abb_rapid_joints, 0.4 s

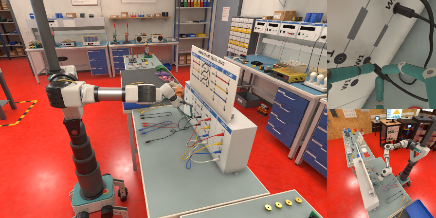R joints 90 15 -116 84 50 -60 -86, 775 7 910, 59 -3 -81, -80 5 -59, 15, tips 0 -21 199, 10 1 196, -10 2 197. Torso joints 393. Base. Camera 270 -1081 1619, 24 85 -48, 96 -28 -1
MoveAbsJ [90.1,14.5,-115.8,84.5,50.3,-59.6,-86.4], vmax, fine, tool0;
g_MoveTo 14.6;
Set_thumb [0.0,-20.8,199.3];
Set_index [10.0,1.1,195.9];
Set_middle [-10.1,1.9,196.5];
Set_torso [393.4];
Set_base [0.0,0.0,0.0];

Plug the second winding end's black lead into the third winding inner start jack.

MoveAbsJ [89.9,13.5,-115.5,81.1,52.0,-58.3,-88.8], vmax, fine, tool0;
g_MoveTo 0.0;
Set_thumb [0.0,-19.9,199.3];
Set_index [-7.2,-0.7,190.1];
Set_middle [7.0,-0.4,190.1];
